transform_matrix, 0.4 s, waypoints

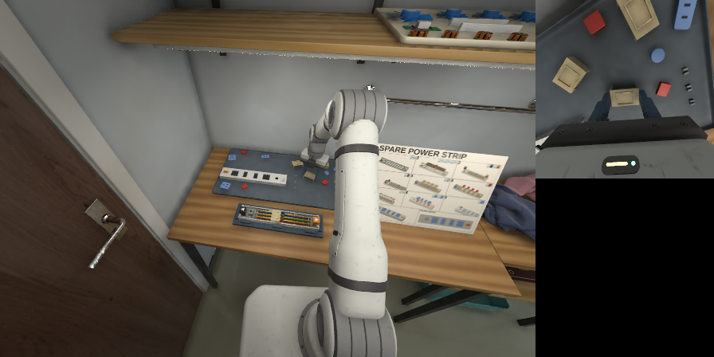R 667 -22 31, 0 0 -100, -47 -88 0, 50. Base. Camera 3 153 726, 67 2 -74, 4 -100 0
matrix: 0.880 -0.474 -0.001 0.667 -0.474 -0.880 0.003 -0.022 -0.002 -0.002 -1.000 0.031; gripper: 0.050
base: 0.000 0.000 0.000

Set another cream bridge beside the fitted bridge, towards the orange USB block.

matrix: 0.880 -0.474 0.001 0.663 -0.474 -0.880 0.003 -0.019 -0.001 -0.003 -1.000 0.083; gripper: 0.040
